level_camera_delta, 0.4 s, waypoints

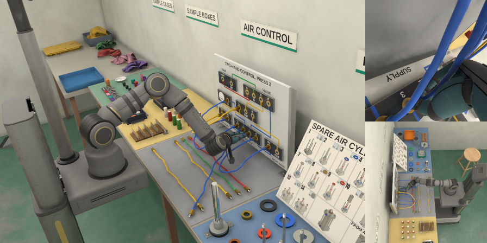R 160 794 1284, 90 10 41, -42 34 84, 2, tips 13 31 104, 17 46 105, 3 45 101. Base. Camera 881, -6 48 88, 99 12 0

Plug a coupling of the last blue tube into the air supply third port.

R508498503500502500498t503526488i499488495m500496500 B500500500
